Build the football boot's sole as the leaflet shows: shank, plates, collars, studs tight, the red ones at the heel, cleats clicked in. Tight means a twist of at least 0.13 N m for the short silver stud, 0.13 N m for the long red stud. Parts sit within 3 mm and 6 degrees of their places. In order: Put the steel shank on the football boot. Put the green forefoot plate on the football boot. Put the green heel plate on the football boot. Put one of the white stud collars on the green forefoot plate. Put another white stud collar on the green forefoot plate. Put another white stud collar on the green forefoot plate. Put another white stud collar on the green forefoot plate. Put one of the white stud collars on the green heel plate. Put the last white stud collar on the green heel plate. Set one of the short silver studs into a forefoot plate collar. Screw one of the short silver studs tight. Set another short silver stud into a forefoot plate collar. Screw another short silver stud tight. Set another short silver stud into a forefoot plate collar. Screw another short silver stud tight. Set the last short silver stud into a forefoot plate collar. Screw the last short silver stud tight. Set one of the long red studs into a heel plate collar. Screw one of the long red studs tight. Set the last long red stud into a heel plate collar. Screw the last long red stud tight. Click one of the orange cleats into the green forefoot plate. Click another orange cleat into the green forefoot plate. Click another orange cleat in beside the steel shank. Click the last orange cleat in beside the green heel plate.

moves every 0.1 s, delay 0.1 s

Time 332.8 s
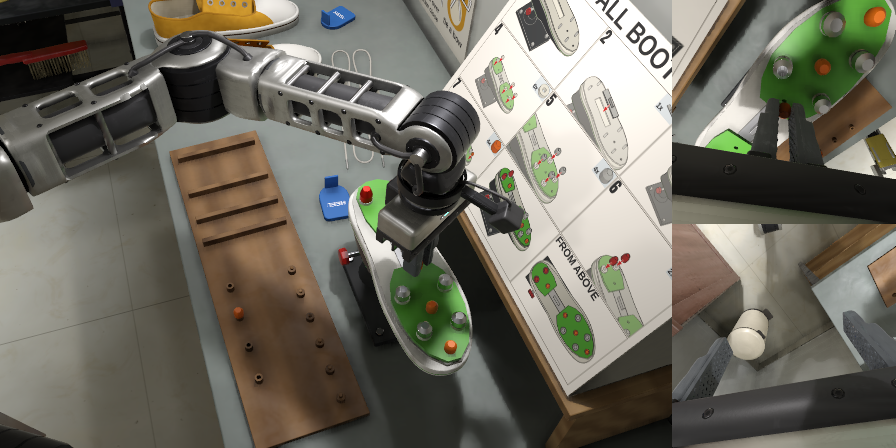C552 R465634272500600500509500600110e443593205 L526675369500600500433500426011e464633403

L500504500
L500505500
L500505500
L500504500
L500504500
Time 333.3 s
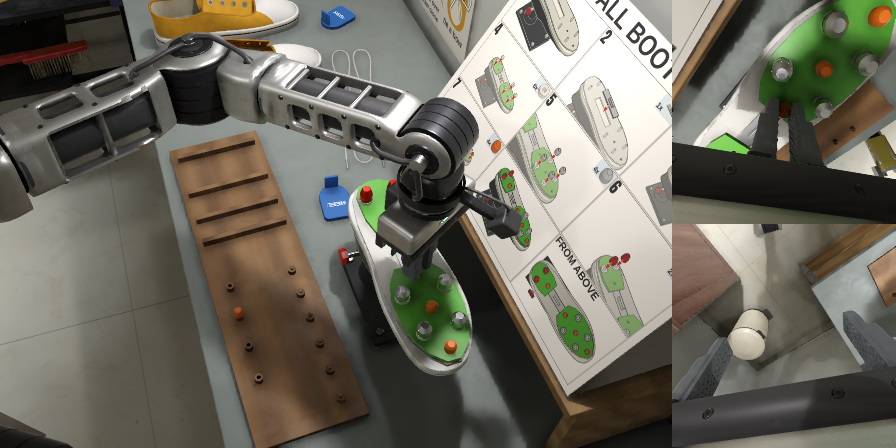C552 R465634272500600500509500600110e443593205 L526677369500600500433500426011e464634403

L500505500
L500504500
hold
L500501500
hold
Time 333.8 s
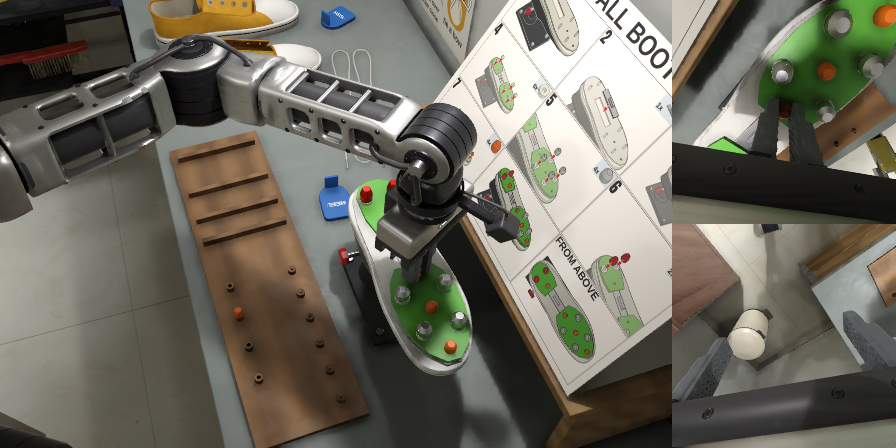C552 R465634272500600500509500600110e443593205 L526679369500600500433500426011e463634404

hold
L500505500
L500508500
L500511500
L500513500
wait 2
L500507500
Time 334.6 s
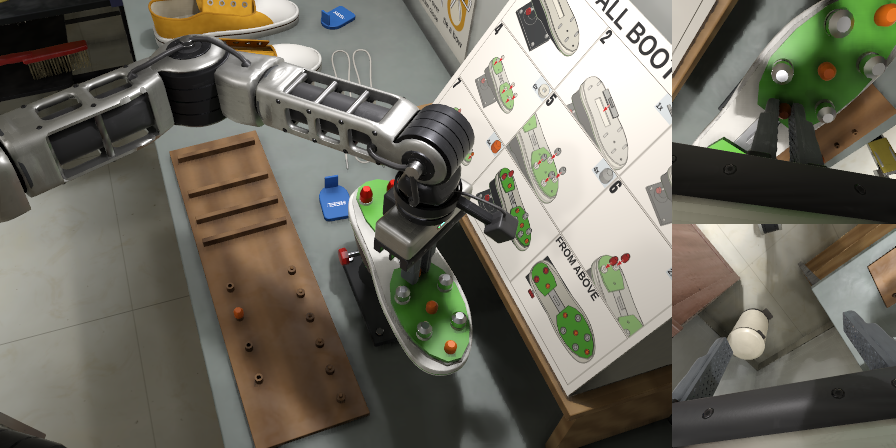C552 R465634272500600500509500600110e443593205 L526679369501600500433501426011e463635404

L500503500
L500499500
L500496500
hold
hold
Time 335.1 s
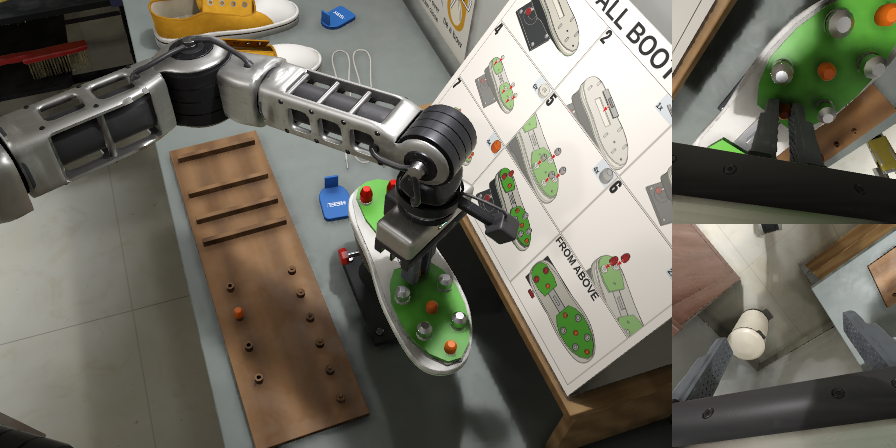C552 R465634272500600500509500600110e443593205 L526679369500600500433500426011e463635404

hold
L499500500
hold
hold
hold
L500500500500500500500
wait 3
L500500500500500500510
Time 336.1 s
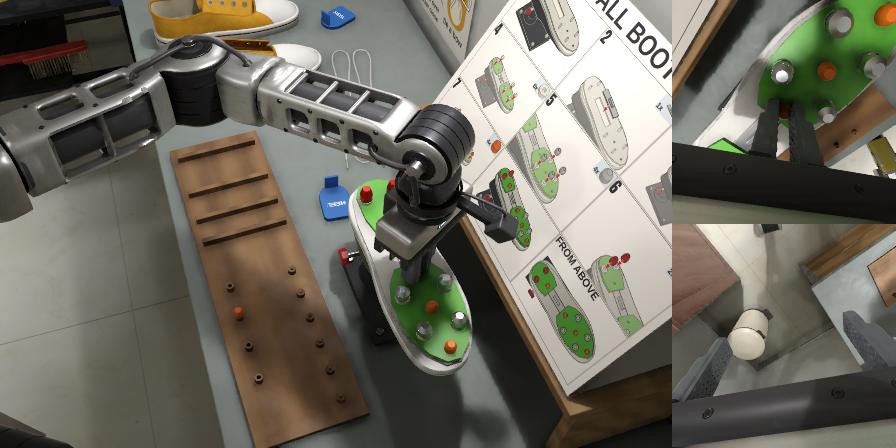C552 R465634272500600500509500600110e443593205 L526679369500600500433500426011e463635404

hold
hold
hold
L500497500
L500486500
L496476500
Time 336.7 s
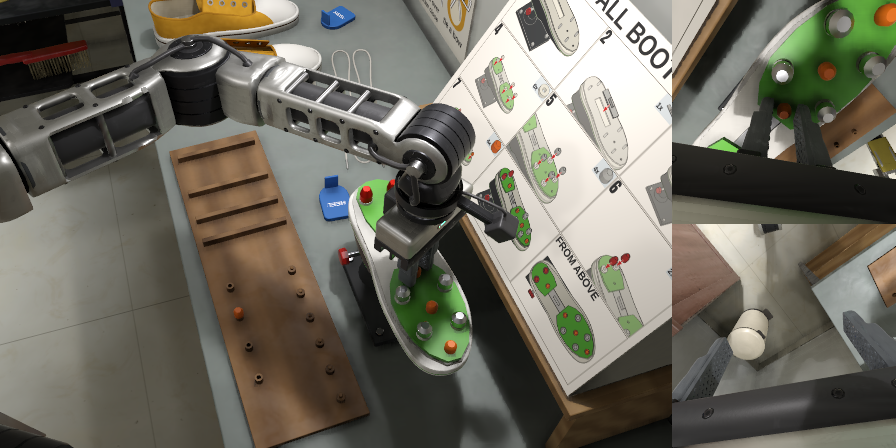C552 R465634272500600500509500600110e443593205 L526679369500600500433500426021e463634404

L480476502
L464484505
L455499506
L452513506
L452522506
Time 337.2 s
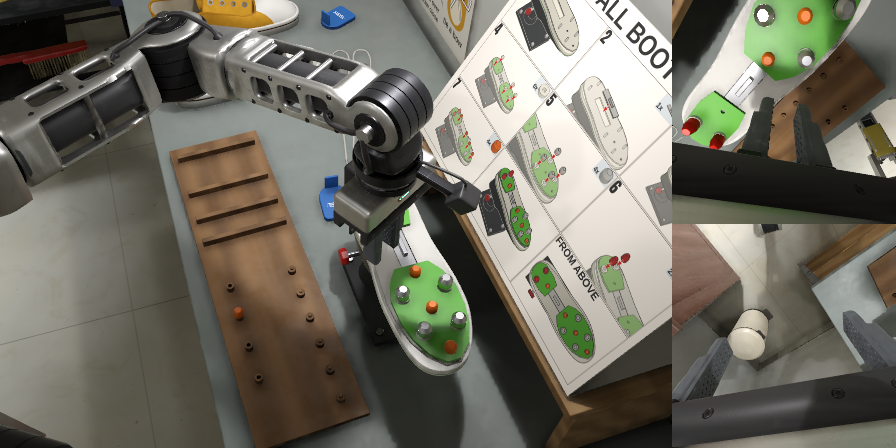C552 R465634272500600500509500600110e443593205 L512670371501600500433501426021e455632412

L453525506
L455528505
L456530505
L457532505
L460533505500500501500
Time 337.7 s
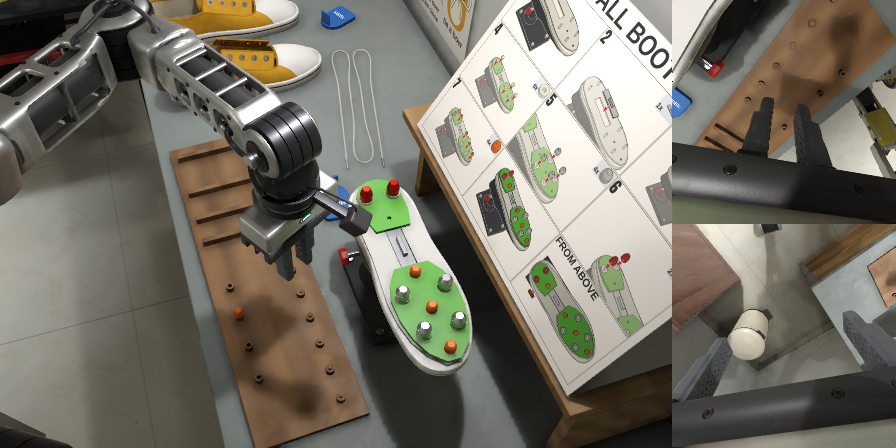C552 R465634272500600500509500600110e443593205 L487684374501600500433501426021e436636425

L464536504
L469536503
L480530502
L491521501
L497511500
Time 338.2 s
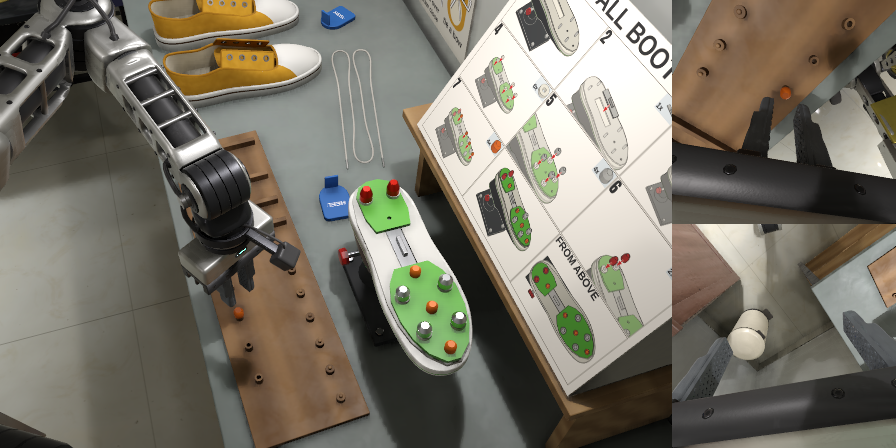C552 R465634272500600500509500600110e443593205 L469703376500600500433500426021e423636430

hold
L500500500
hold
L500501500
L500508500
L500516500
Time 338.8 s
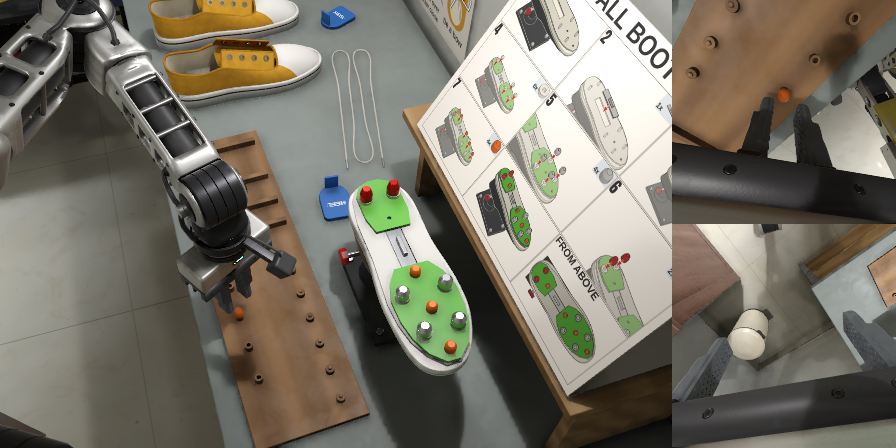C552 R465634272500600500509500600110e443593205 L468706376500600500433500426021e423637430

L500517501
L500515500
L500511500
L500507500
hold
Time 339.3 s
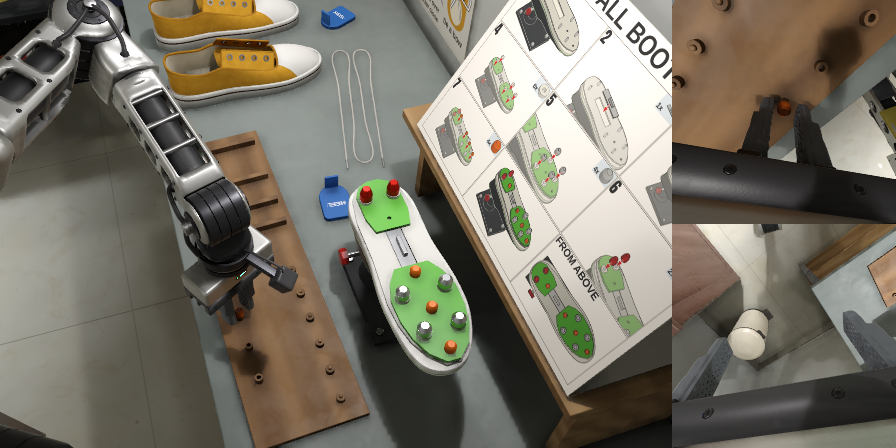C552 R465634272500600500509500600110e443593205 L468714376500600500433500426021e424639429

L500501500
hold
hold
L500500500500500500478
hold
hold
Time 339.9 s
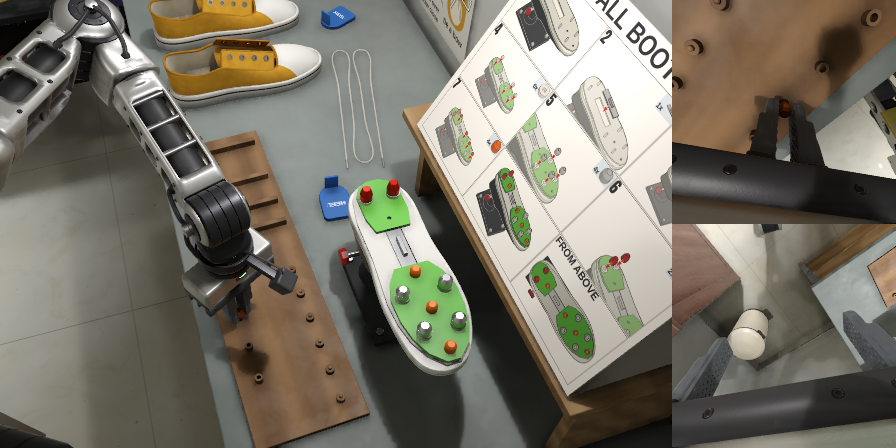C552 R465634272500600500509500600110e443593205 L468715376500600500433500426012e424639429

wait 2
L500494500
L500483500
L503471501500498500500
L508461502500494500500
L515457504500491500500
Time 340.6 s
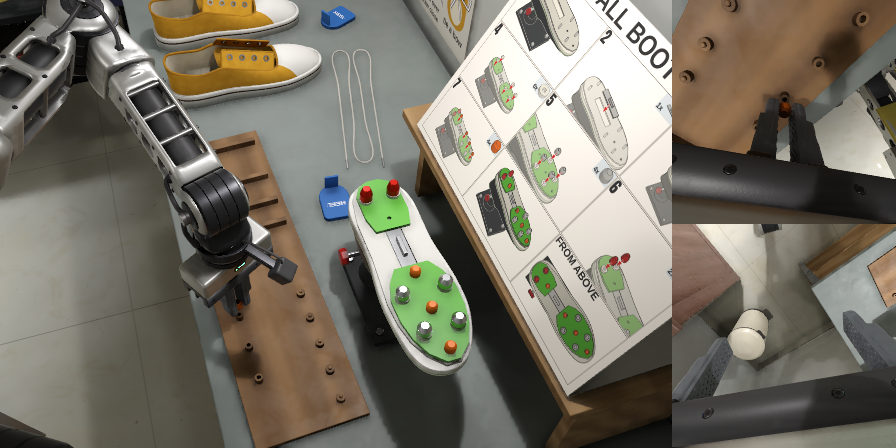C552 R465634272500600500509500600110e443593205 L469707376500600500434500425012e423637430

L523457507500489501500
L531461509500488501500e518495496
L536465510500488500500
L540469511500487500500
L542474512500487500500
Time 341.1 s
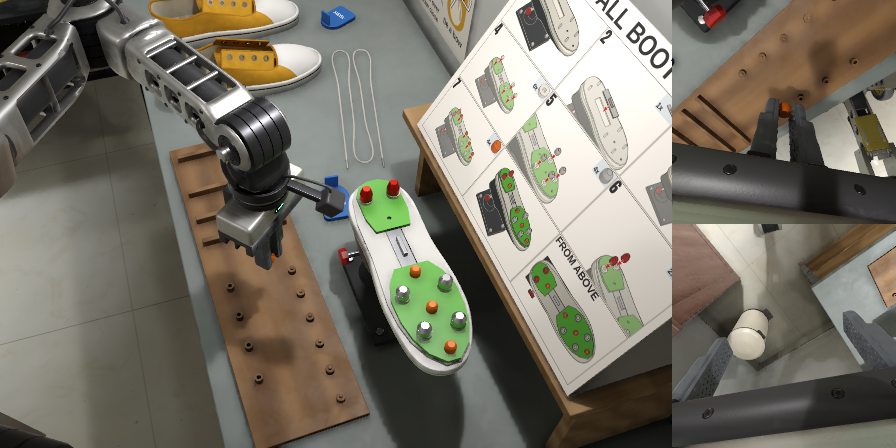C552 R465634272500600500509500600110e443593205 L483685380500600500450500413012e429634428

L545478513501488499500
L547481513501488499500
L547486513501489500500
L546491514501490499500
L537500511501493499500
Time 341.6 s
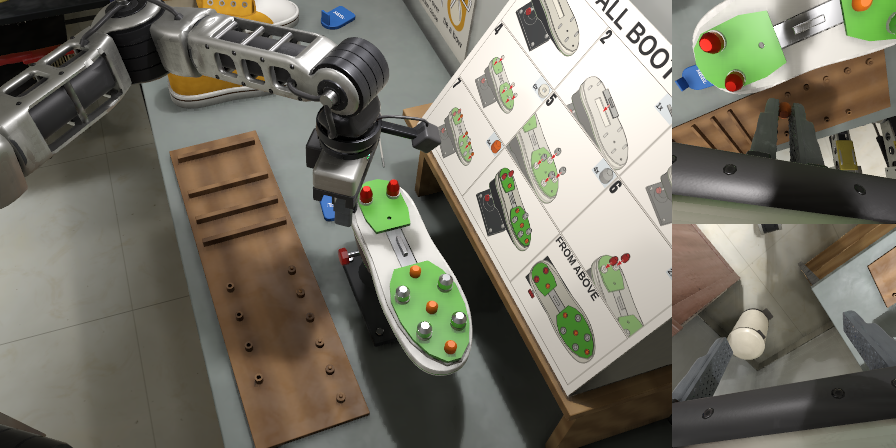C552 R465634272500600500509500600110e443593205 L508673387499600500472499404012e446634420

L523509507500497499500
L511511504
hold
hold
L500501500
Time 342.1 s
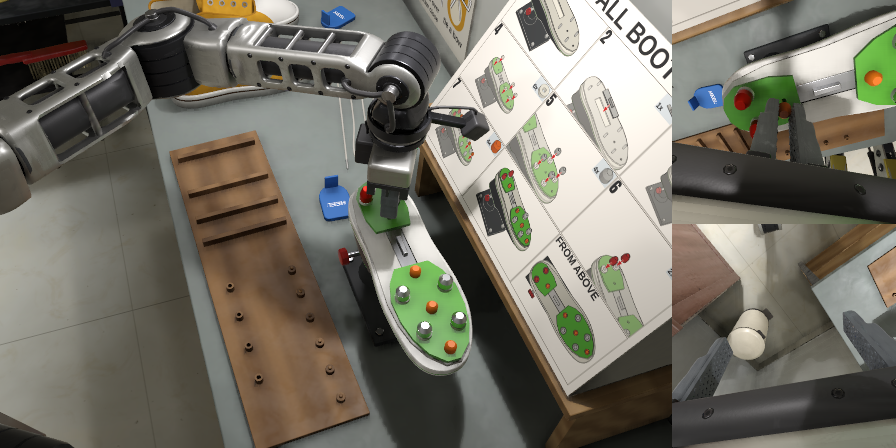C552 R465634272500600500509500600110e443593205 L519675391500600500479500402012e452634415

L500502500
L500503500
L500504500
L500505500
L500505500
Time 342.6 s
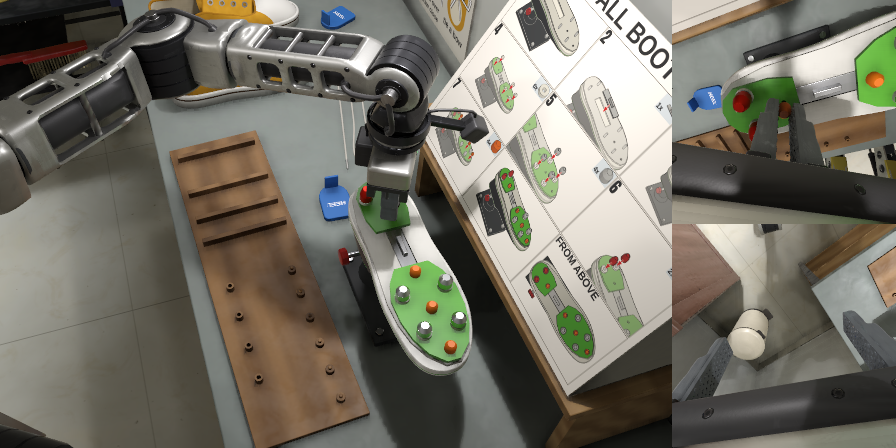C552 R465634272500600500509500600110e443593205 L519676391500600500478500402012e452634415

L500505500
L500505500
L500504500
L500503500
hold
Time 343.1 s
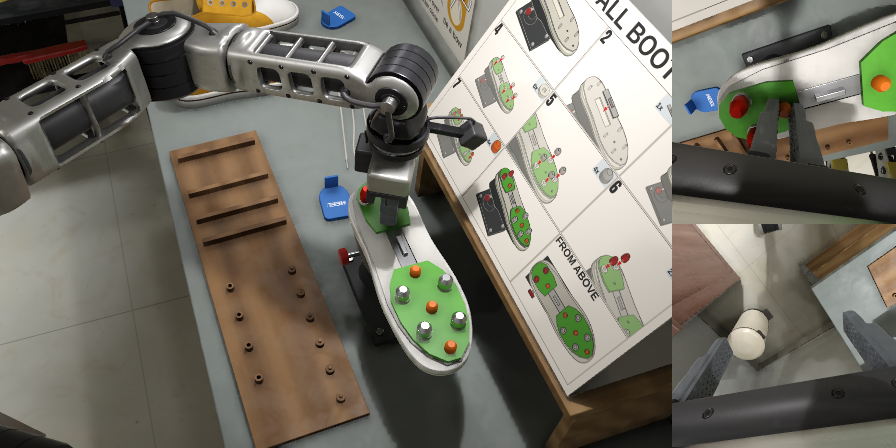C552 R465634272500600500509500600110e443593205 L519679391500600500478500402012e452635415

hold
L500504500
L500508500
L500511500
L500513500
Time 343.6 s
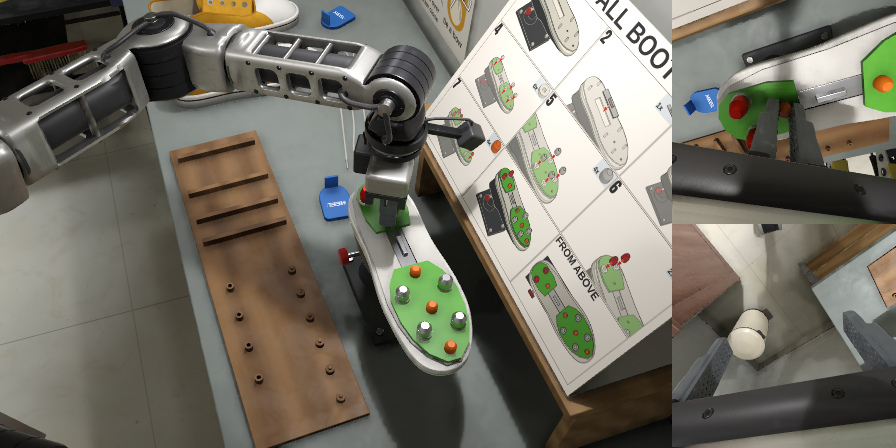C552 R465634272500600500509500600110e443593205 L519679391501600500479500402012e452636415

hold
hold
L501508500
L501504500
L501500500
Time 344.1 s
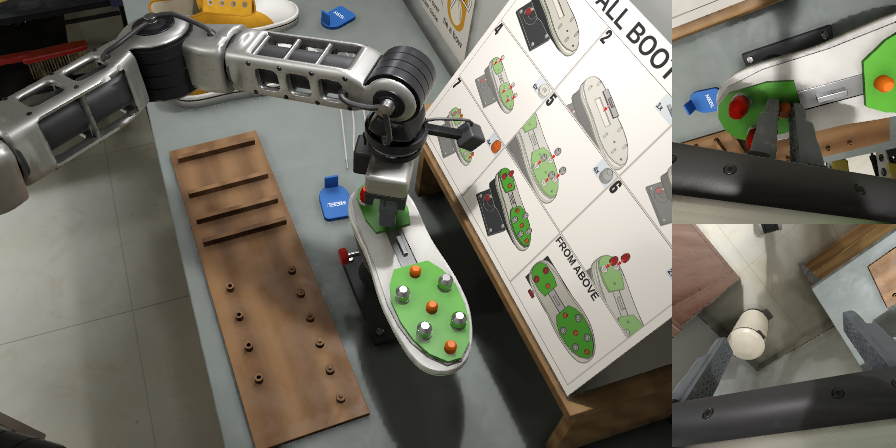C552 R465634272500600500509500600110e443593205 L519679391500600500479500402012e452636415

L501497500
hold
hold
L500500500500500500500
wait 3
L500500500500500500510
hold
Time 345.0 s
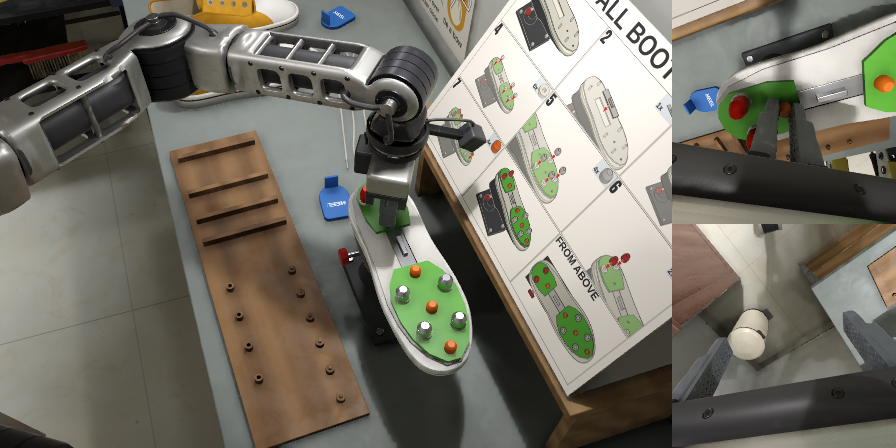C552 R465634272500600500509500600110e443593205 L519679391499600500478500402012e452636415

hold
hold
L500499500
L500491500
L500481499500500499540
L494472497500500499540
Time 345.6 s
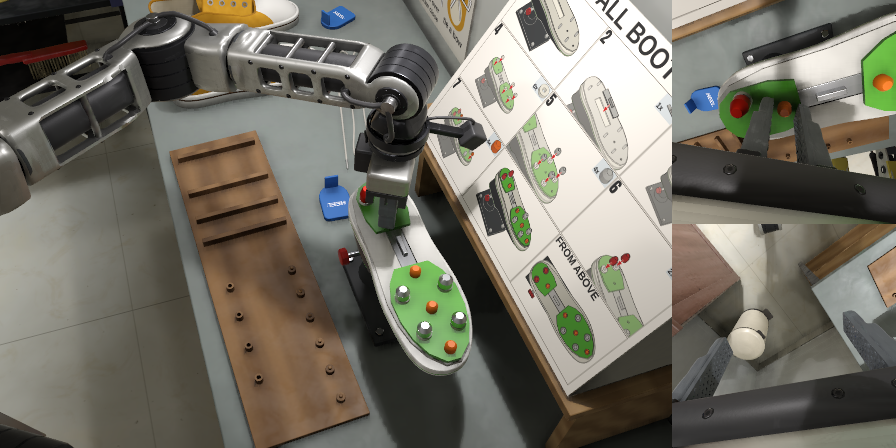C552 R465634272500600500509500600110e443593205 L519678391499600500478500402022e452635415

L486467496500500500535
L477465493
L470468490
L466472490e485486510
L464475489e484485510
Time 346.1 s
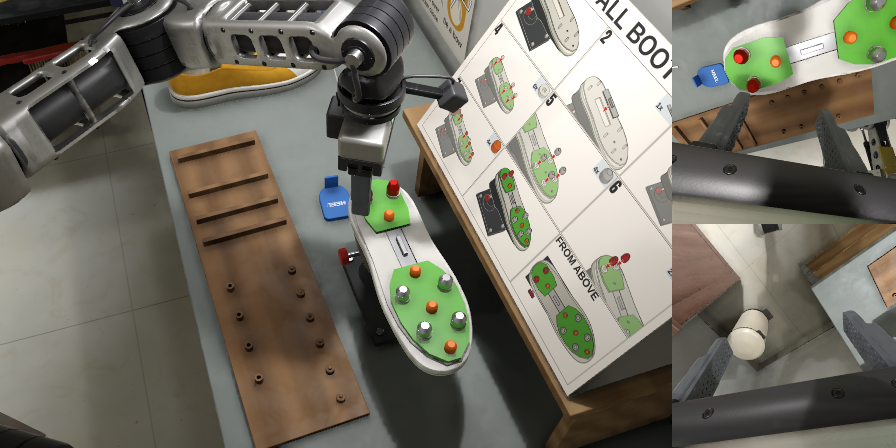C552 R465634272500600500509500600110e443593205 L509660387501600500478500402066e448630418

L462479488e481488511
L462485488e482492510
L471495491
L482505494
L491506496
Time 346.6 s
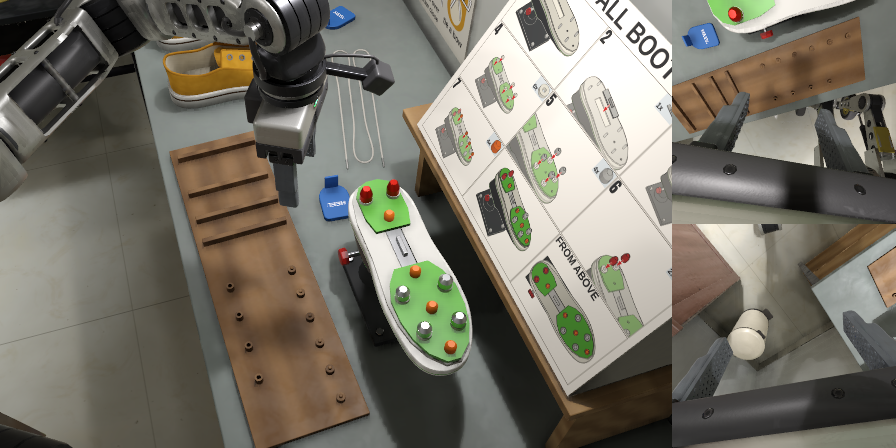C552 R465634272500600500509500600110e443593205 L490651382501600500478500402066e439625424

L497503499
hold
hold
hold
hold
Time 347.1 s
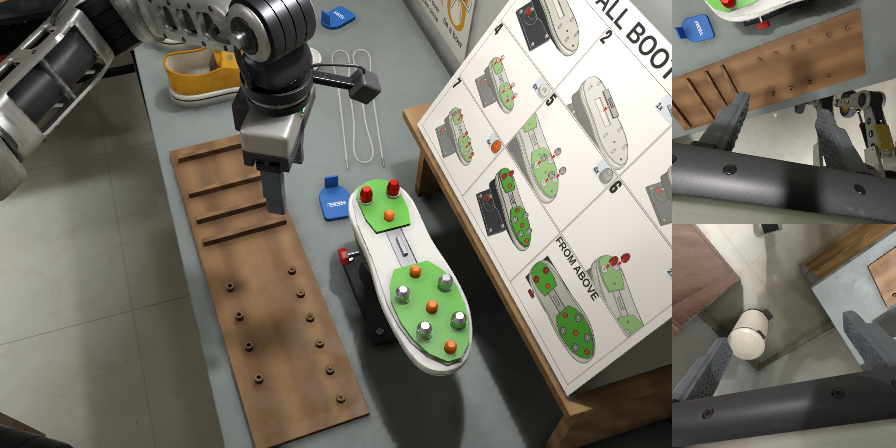C552 R465634272500600500509500600110e443593205 L488652381500600500478500402066e438626424

hold
hold
hold
hold
hold
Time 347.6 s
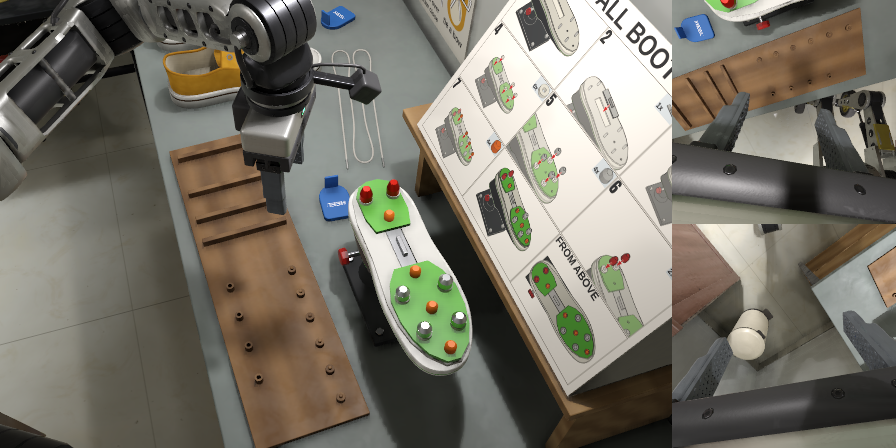C552 R465634272500600500509500600110e443593205 L488652381500600500478500402066e438626424

done
